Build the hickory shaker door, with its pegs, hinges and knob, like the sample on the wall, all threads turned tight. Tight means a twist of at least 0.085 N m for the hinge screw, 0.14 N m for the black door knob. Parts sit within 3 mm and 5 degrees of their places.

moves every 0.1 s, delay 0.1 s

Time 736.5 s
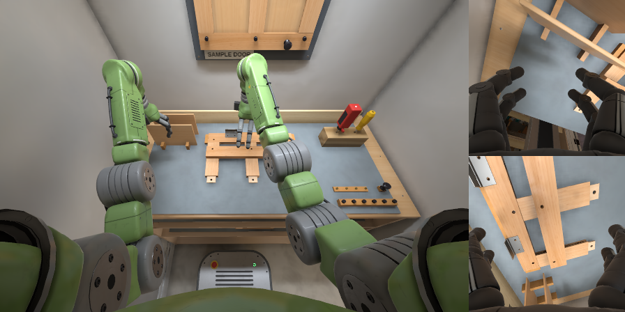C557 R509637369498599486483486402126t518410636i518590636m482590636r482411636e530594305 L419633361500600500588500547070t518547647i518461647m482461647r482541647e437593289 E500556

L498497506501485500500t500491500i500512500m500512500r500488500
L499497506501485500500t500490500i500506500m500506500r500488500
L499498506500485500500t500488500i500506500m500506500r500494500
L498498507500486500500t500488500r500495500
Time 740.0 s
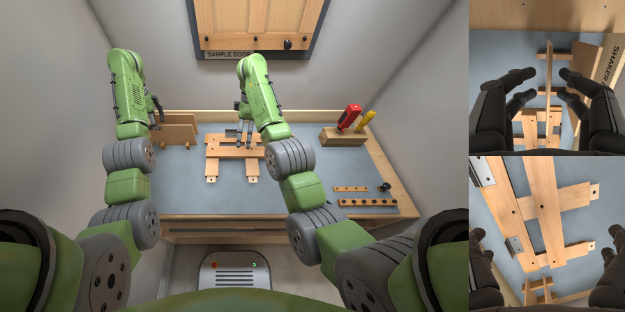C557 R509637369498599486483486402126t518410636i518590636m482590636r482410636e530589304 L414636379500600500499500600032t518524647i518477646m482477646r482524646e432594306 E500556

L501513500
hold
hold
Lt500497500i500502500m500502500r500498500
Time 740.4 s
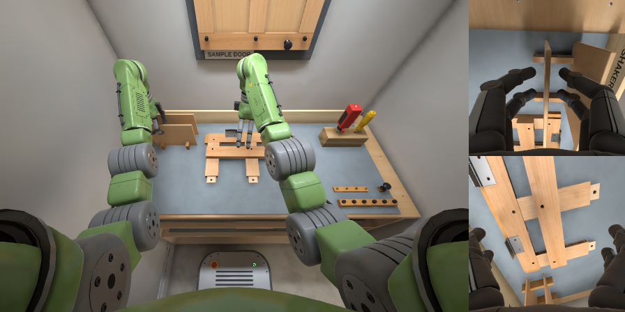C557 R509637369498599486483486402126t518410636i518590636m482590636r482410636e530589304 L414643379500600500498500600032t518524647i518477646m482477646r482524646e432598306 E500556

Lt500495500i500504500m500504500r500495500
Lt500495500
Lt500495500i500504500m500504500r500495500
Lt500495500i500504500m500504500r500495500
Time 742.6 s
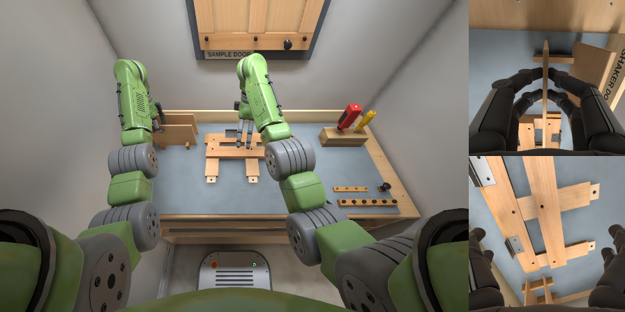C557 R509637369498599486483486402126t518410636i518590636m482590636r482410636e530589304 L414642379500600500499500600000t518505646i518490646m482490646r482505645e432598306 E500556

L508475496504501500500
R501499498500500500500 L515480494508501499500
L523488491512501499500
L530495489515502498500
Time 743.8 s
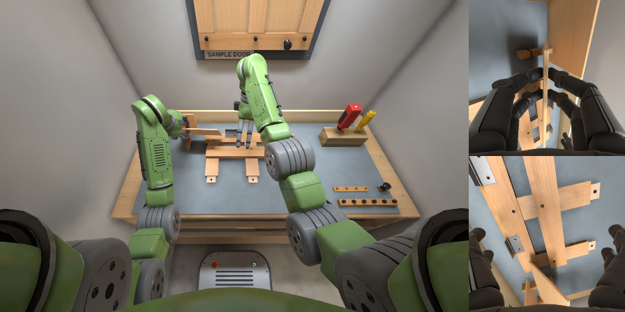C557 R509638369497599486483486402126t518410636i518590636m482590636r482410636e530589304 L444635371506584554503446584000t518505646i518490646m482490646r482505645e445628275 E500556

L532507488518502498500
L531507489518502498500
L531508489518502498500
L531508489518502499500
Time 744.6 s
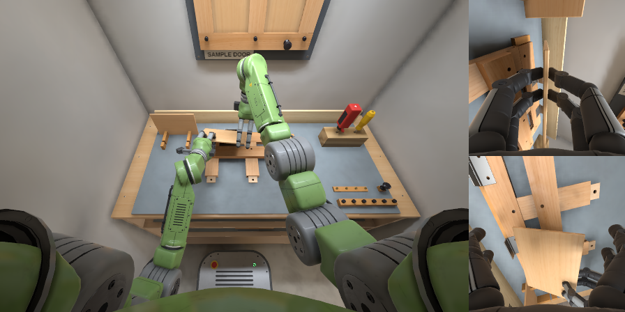C557 R509638370497599486483486402126t518410636i518590636m482590636r482410636e530589305 L473642363512542590504409542000t518505646i518490646m482490646r482505645e448643239 E500556

L529507490517502498500
L527506491515502498500
L521505493512502499500
L515503495509501499500
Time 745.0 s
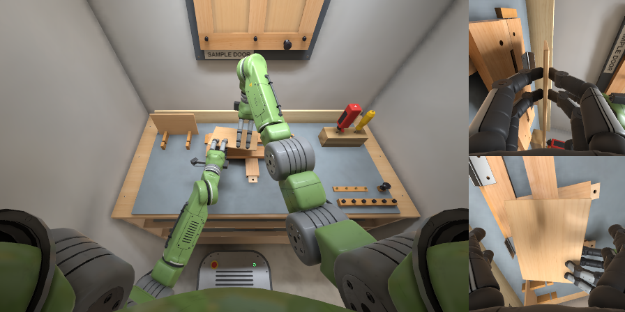C557 R509638370497599486483486402126t518410636i518590636m482590636r482410636e530589305 L485644359515520597503402520000t518505646i518490646m482490646r482505645e443644230 E500556

L508501496505501499500
hold
L500499499
hold
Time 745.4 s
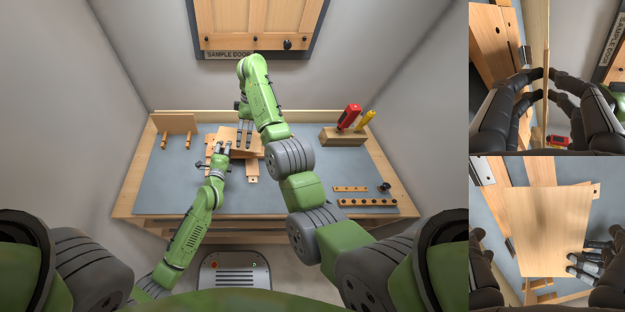C557 R509638370497599486483486402126t518410636i518590636m482590636r482410636e530589305 L488645358517514598502401514000t518505646i518490646m482490646r482505645e442645229 E500556

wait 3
L499499500
hold
L500500499
hold
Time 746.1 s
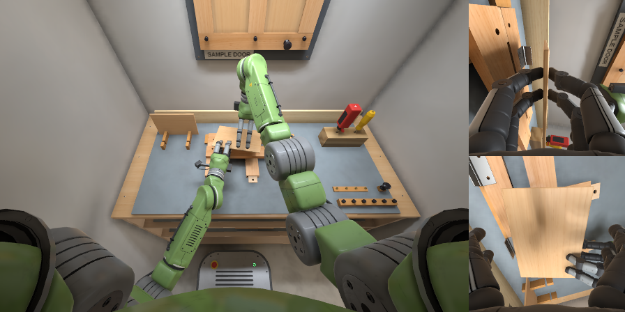C557 R509638370497599486483486402126t518410636i518590636m482590636r482410636e530589305 L487645359517514598502401514000t518505646i518490646m482490646r482505645e442645229 E500556

hold
R501508497m500499500r500501500
R501516496499501500500t500505503i500493504m500490505r500510505
R500518496t500501502i500500501m500498502r500502502
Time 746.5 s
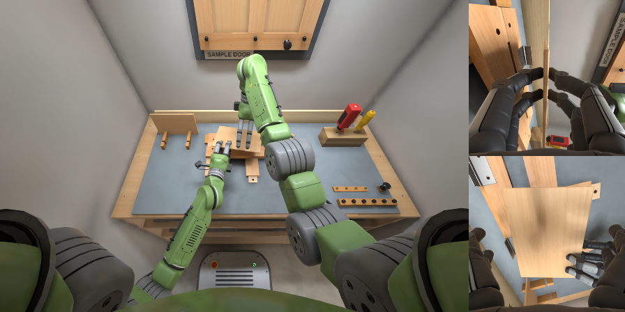C557 R509638370497599486483486402126t518410636i518590636m482590636r482410636e530591304 L487645359517514598502401514000t518505646i518490646m482490646r482505645e442645229 E500556

R500515497t500503501i500496502m500496502r500504502 Lt500479488i500533479m500533479r500471481
R500512497t500512505i500482507m500482507r500518507
R500508497t500501500i500500501m500502499r500498499
Rt500497499
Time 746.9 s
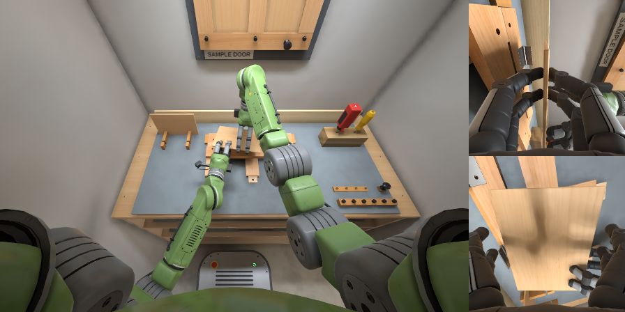C557 R509646368497599485483485403126t518416639i518583640m482581641r482419641e530596304 L487645359517514598502401514000t518506646i518490646m482490645r482505645e442645229 E500556

R500501498m500511495
Rt500497499m500505498
Rt500504503i500496503m500496503r500504503
Rt500505504i500495503
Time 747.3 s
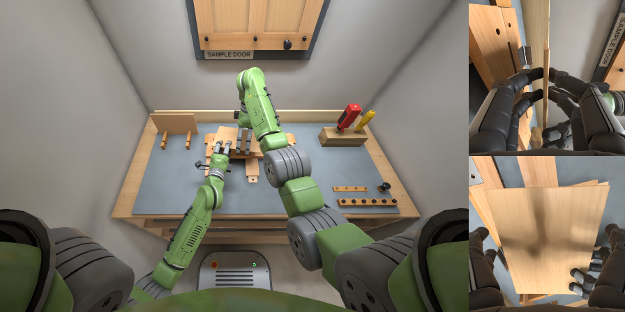C557 R509647368497599485483485403126t518413638i518587639m482588638r482413638e530597303 L487645359517514598502401514000t518506646i518490645m482490645r482505645e442645229 E500556

Rt500502501i500497501m500497501r500502501
Rt500506503i500489504m500490504r500508503
Rt500501501i500497502m500498502r500502502
Rt500506504i500493504m500494504r500507504
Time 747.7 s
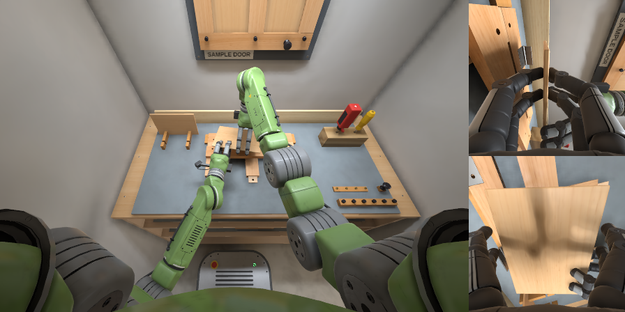C557 R509647368497599485483485403126t518418641i518581642m482582641r482418641e530597303 L487645359517514598502401514000t518506646i518490645m482490645r482505645e442645229 E500556

Rt500509504i500493503m500492504r500508504
Rt500505502i500495502m500494503r500506503
Rt500510503i500481506m500480506r500518506
Rt500521505i500465507m500464507r500534507
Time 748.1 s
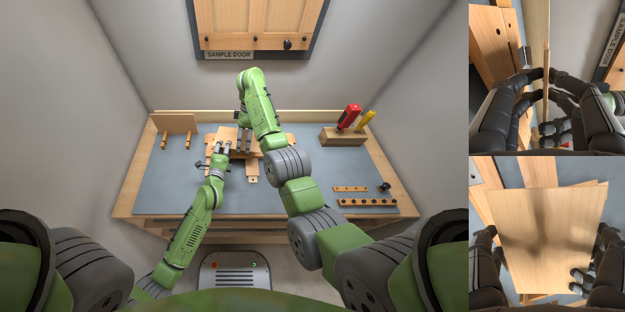C557 R509647368497599485483485403126t518423645i518577644m482577645r482423645e530597303 L487645359517514598502401514000t518506646i518490645m482490645r482505645e442645229 E500556

Rt500525506i500459507m500458507r500540507
Rm500460506
Rt500492498i500514497m500508498r500486497
Ri500530493m500521494r500469493 Li500531481
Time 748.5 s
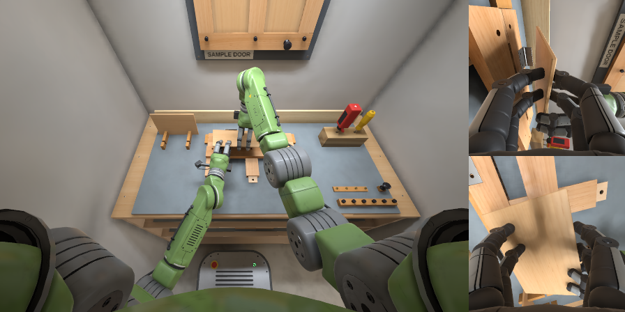C557 R508647368497599485483485403081t518446650i518543652m482552651r482458652e530597303 L487645359516514598503401514000t518507646i518491644m482490646r482506646e442645230 E500556

Ri500532492m500523494r500465491 L501498496501501499500
Ri500511496m500509497r500489496
Rt500498499i500499500m500501500r500501500
Rt500499500m500496501
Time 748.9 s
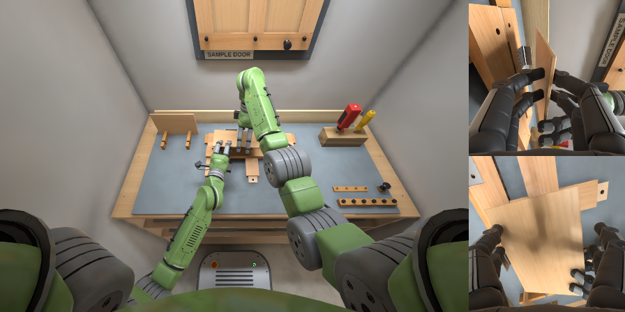C557 R509647368497599485483485403126t518430647i518575645m482574645r482425645e530597303 L487645359516514598502401513000t518507646i518491644m482490645r482506646e442645229 E500556

Rt500501500i500496501m500495501r500505501
R501494500t500497500i500503500m500502500r500497500 Lt500477486i500530482m500532480r500470480
R501486501t500491497i500510497m500509497r500491497
R501480501t500485493i500515493m500515493r500485493e500481504 Le501501501
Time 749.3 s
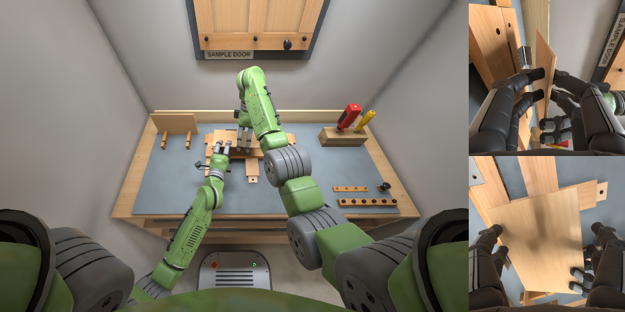C557 R509647368497599485483485403126t518429647i518571646m482571646r482429646e530596304 L487645359517514598502401513000t518507646i518491644m482490645r482506646e442645229 E500556

R501478502t500482489i500517490m500517490r500483490e500479505
R500483501t500487491i500513491m500513491r500487491e500485504
Re500494502
hold
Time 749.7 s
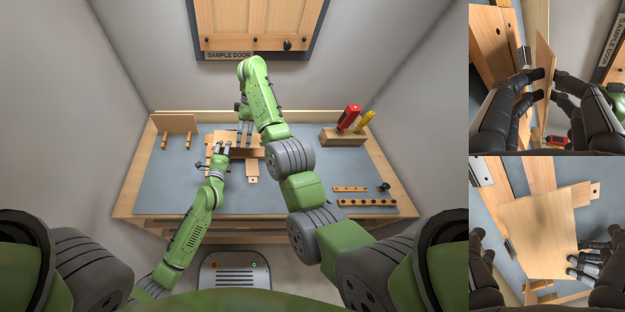C557 R509639369497599485483485403126t518409636i518590636m482590637r482410637e530590305 L487646359517514598502401513000t518507646i518491644m482490645r482506646e442645229 E500556

Ri500501499
R501499499t500501500
hold
Rt500503502m500499501r500501501
R500502500499498501500t500501501
R499505502497496502500t500507504i500490506m500489506r500511506
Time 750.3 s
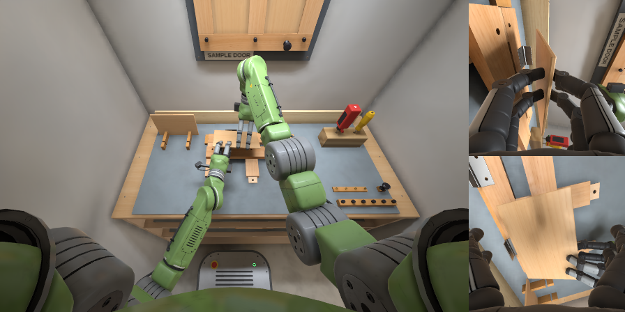C557 R509639369497599485483485403126t518409635i518592635m482592635r482408635e530589305 L487646359517514598502401513000t518507646i518491644m482490645r482506646e442645229 E500556

R498509504494494503500t500503502i500497502m500497502r500503502
R497512506492492504500t500505503i500493504m500493504r500507504 Li500529483r500469479
R497513507492491505500t500498499i500501500m500503499r500497499
R497513507492491505500t500502501i500495503m500496502r500504502e498492524 Le501501501
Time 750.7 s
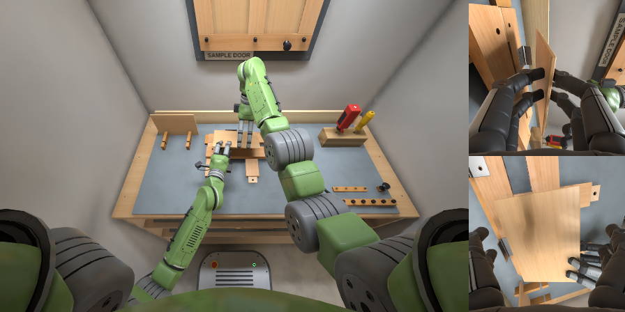C557 R508643371495597476492476403126t518414638i518587638m482586639r482414639e529586311 L487646359517514598502401513000t518507646i518491644m482490645r482506646e442645229 E500556

R498512503494493504500t500498499i500502499m500503499r500497499
R499513498497496502500t500499500m500502499r500498499
R499512495
R499509495
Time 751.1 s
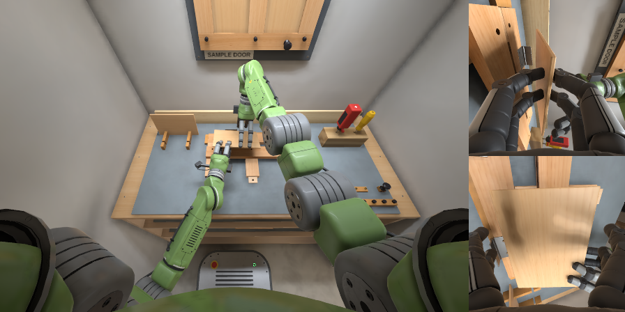C557 R507648373493594467503467406126t518413638i518585639m482586639r482414639e529583318 L487645358517514598502401514000t518507646i518491645m482490645r482506646e442645228 E500556

R500505496
hold
hold
Rt500502501m500499501r500501501
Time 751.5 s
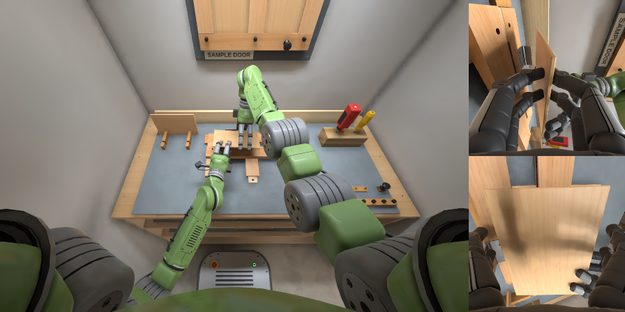C557 R506652372493594467504467406126t518412638i518587638m482588638r482412638e529586318 L487645359517514598502401513000t518507646i518491645m482490645r482506646e442645229 E500556

Rt500506504i500496503m500495504r500505504
hold
Ri500496503m500495503r500505503
Rt500502501i500495502m500493503r500507503
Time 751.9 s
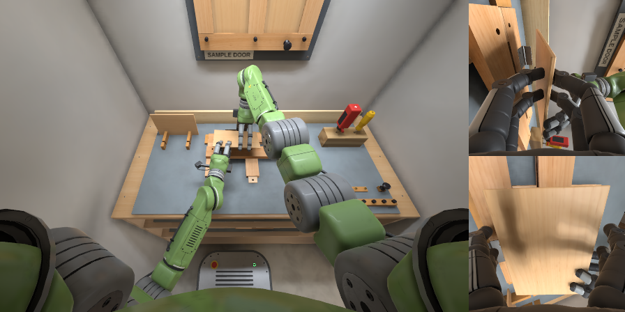C557 R506652372493594467504467406126t518417641i518585640m482585641r482415641e529586318 L487645358517514598502401513000t518507646i518491645m482490645r482506646e442645229 E500556

Rt500499499i500499500m500499500r500501500
Rt500501500i500496502m500496502r500504502
Rt500506502i500490504m500490504r500510504
Rt500511505i500482507m500481507r500519507 Lt500476485i500529484
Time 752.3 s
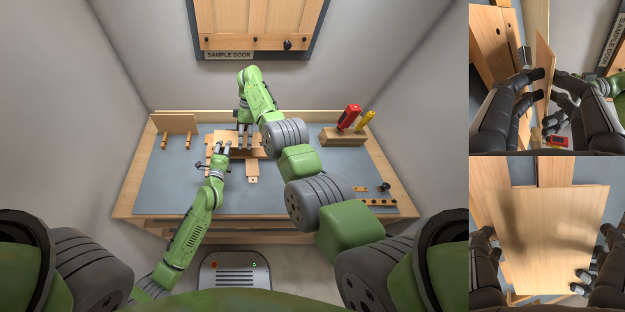C557 R506652372493594467504467406126t518419642i518581642m482579643r482421643e529586318 L487645358517514598502401513000t518507646i518491645m482490645r482506646e442645229 E500556

Rt500498500i500503499m500504498r500495498
Rt500495498i500507498m500507497r500493497
Rt500494497i500508497m500508496r500493496
Rt500498499i500503499m500504498r500497498
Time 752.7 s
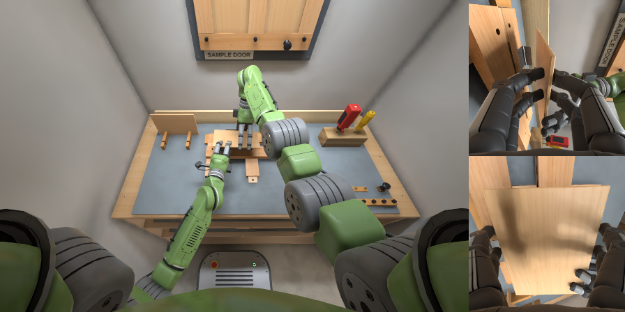C557 R506651372493594467504467406126t518419642i518581642m482581642r482419643e529586318 L487645359516514598502401513000t518506646i518491645m482490645r482506646e442645229 E500556

Rm500501500
Rm500499501r500501501
Ri500499500m500498501
hold
hold
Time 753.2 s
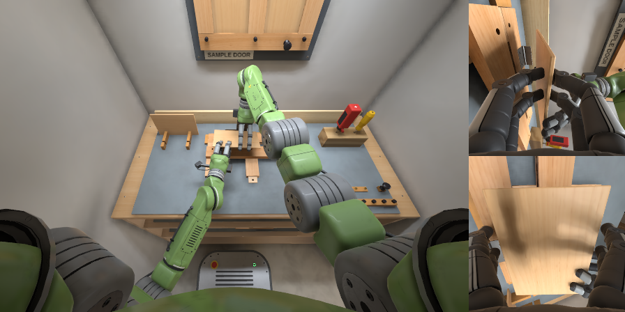C557 R506652372493594467504467406126t518418642i518582642m482582642r482418642e529586318 L487645358517514598502401513000t518506646i518491645m482490645r482506646e442645229 E500556

R501499497
Rt500503502i500498502m500497502r500504502
R501499497t500509505i500492505m500491505r500509505
Rt500507503i500498501m500498501r500503501
Rt500507502i500488504m500488504r500512504
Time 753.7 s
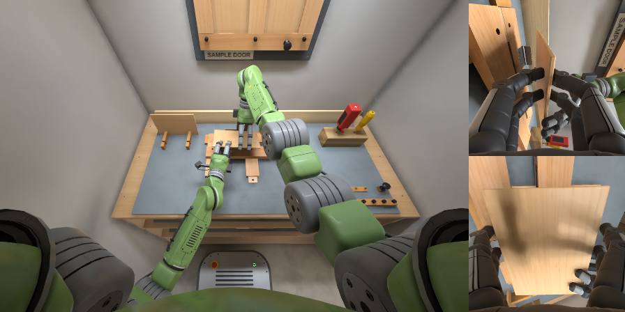C557 R506651372493594467504467406126t518421644i518580644m482579644r482421644e529587317 L487645358517514598502401513000t518506646i518491645m482490645r482506646e442645229 E500556

R500499498t500515504i500474507m500473507r500527507
Rt500526506i500458507m500457507r500543507
Rt500526506i500459507m500457507r500544507
Rt500526506r500543507
Li500528484m500531481r500469478
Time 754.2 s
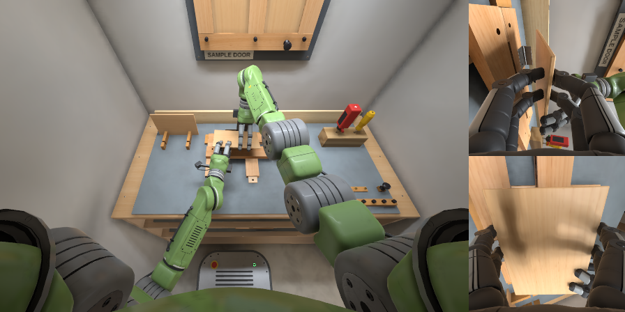C557 R506651372493594467504467406126t518425645i518575645m482575645r482424645e529587317 L487646358517514598502401514000t518506646i518491645m482490645r482506646e442645229 E500556

Rt500524506i500462507m500461507r500540507
Rt500521505i500466507m500465507r500536507
Rt500519505i500471507m500469507r500531507 Lt500481490i500522490m500525487r500475485
Rt500517505i500473507m500471507r500530507 Lt500493497i500508497m500509496r500491496
Rt500516505i500475507m500473507r500528507 Lt500501500i500499500m500499500r500501500
Ri500475506r500527507 Lt500501500r500501500
Ri500476506m500474506 Lt500501500i500499500m500499500r500501500
Ri500475506m500473506r500529507 Lt500502500i500498500m500499500r500502500
Rt500521505i500469507m500467507r500535507 Lt500507499i500494500m500495500r500507500
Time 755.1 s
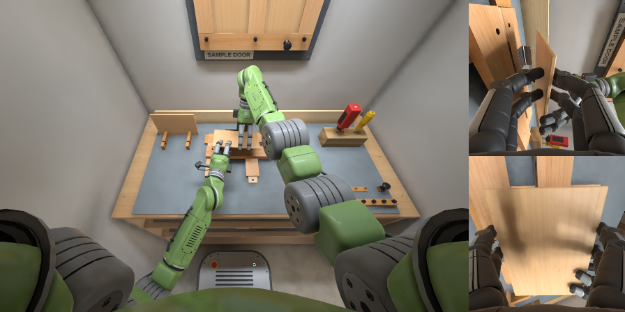C557 R506651372493594466504467406126t518424645i518575645m482575645r482424645e529587317 L487645358517514598502401513004t518509647i518489645m482488646r482508646e442645229 E500556

Rt500526506i500462507m500460507r500542507 Lt500512499i500487500m500488500r500512500
Ri500461507m500459507r500543507 Li500489501m500487501
Rt500523506i500465507m500463507r500538507 Li500494501m500493501
Rt500521505i500468507m500466507r500535507 L500499497t500503500i500498501r500505500
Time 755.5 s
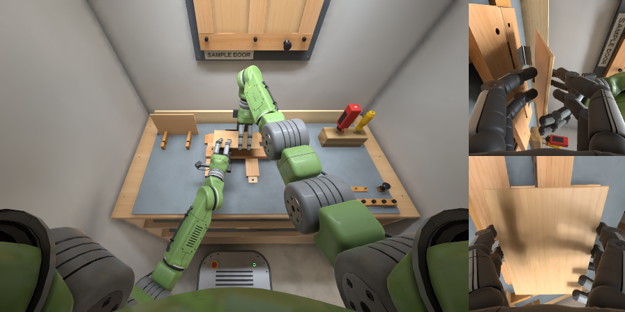C557 R506652372493594466504467406126t518424645i518575645m482575645r482424645e529587317 L487645359517513598502401513027t518520646i518478646m482476646r482519646e442645229 E500556

Rt500520505i500470507m500468507r500533507 L498498487t500503500r500504500
Rt500519505i500472506m500470507r500532507 L495496478499500500500i500499500
Rt500518505i500473506m500471507r500530507 L489493475497499500500r500502500
Rt500517505i500474506m500472507r500529507 L481491479493499501500
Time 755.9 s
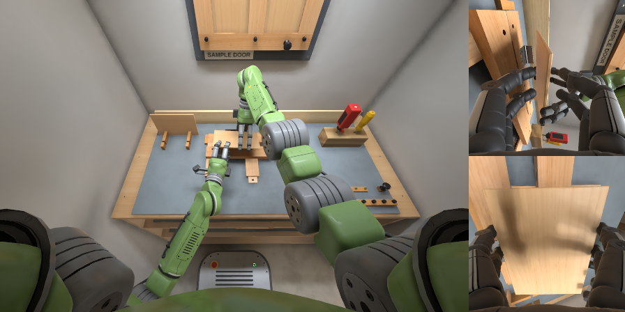C557 R506652372493594467504467406126t518424645i518576645m482575645r482424645e529587317 L485644352516515598502401515031t518524646i518476646m482476647r482523646e439644225 E500556

Rt500516505i500475507m500473507r500528507 L472490492488498501500
Rr500527507 L466489504485498501500
L465488509483498502500
R501499498 L465488510482499502500
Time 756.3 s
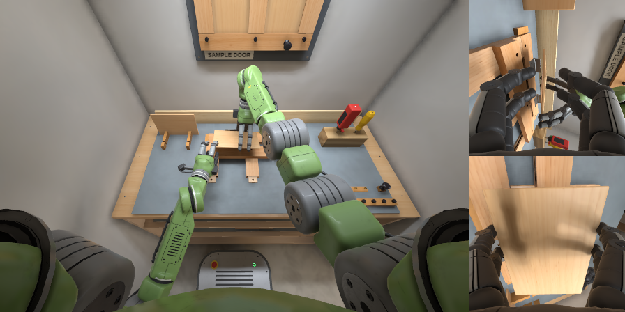C557 R506651372493594467504467406126t518424645i518576645m482576645r482424645e529587318 L475641350514530594502405530032t518524646i518476646m482476647r482524646e441641221 E500556

R500499493501503500500t500524506i500464507m500462507r500540507 L466489512482499502500
R499500486501507500500t500526506i500461507m500459507r500543507 L467490515482498502500
R497501477502511499500m500458507 L469491517482498502500
R497501471503515498500t500524506i500464507m500462507r500539507 L470492519482498502500
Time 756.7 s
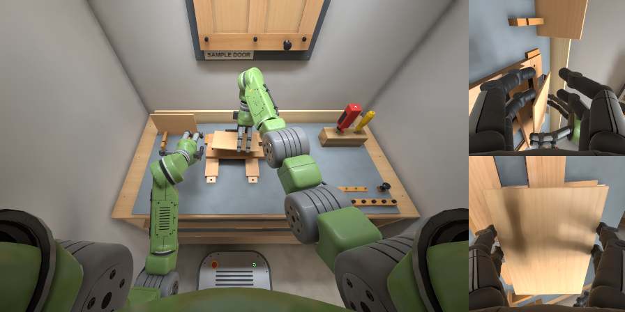C557 R506652368491595469497468405126t518424645i518575645m482575645r482424645e529590314 L457637356511557582504418557032t518524646i518476646m482476647r482524646e448641235 E500556

R496501467503517498500t500522505i500466507m500464507r500537507 L471494522482498502500
R496501466502518498500t500520505i500469507m500466507r500534507 L473495525482497502500
R495502466502518497500i500470507m500468507r500533507 L474495526482497502500
R495502466502518497500t500519505i500471506m500469507r500532507 L474495526482498502500
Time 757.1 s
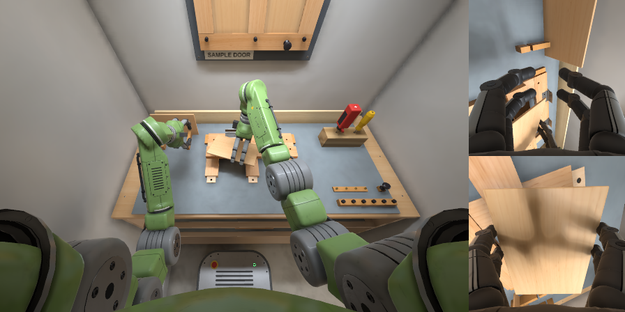C557 R504652355487596477471474408126t518424645i518576645m482575645r482424645e532603297 L445635367507576564504436576032t518524646i518476646m482476647r482524646e446634261 E500556

R495503466502519498500t500524506i500464507m500462507r500539507 L473495526482498502500
R495503466502518498500t500525506i500462507m500460507r500541507 L473496526482498502500
R495503465502518498500t500522505i500466507m500464507r500537507 L473496526483498502500
R495504466502518498500t500520505i500469507m500467507r500534507 L473496526483498502500
